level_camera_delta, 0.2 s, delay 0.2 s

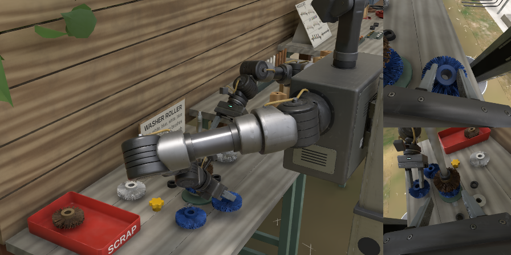R 99 715 1550, -48 64 -59, -78 0 63, 60. L 117 838 1350, 63 64 44, 58 -1 -81, 41. Camera 914, 0 41 91, 100 0 0

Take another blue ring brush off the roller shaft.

R500500500 L500528499500500500490
